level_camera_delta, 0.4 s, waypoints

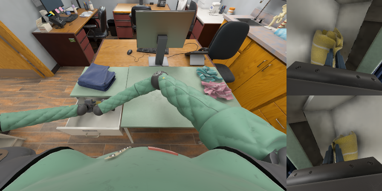R -328 803 475, 1 71 71, -1 71 -71, 9. L -469 804 476, 1 71 71, 1 -71 71, 9. Base. Head 0 54. Camera 1510, 0 82 58, 100 -1 0

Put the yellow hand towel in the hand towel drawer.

R500551402470500500496 L498551404470500501496 B500500500
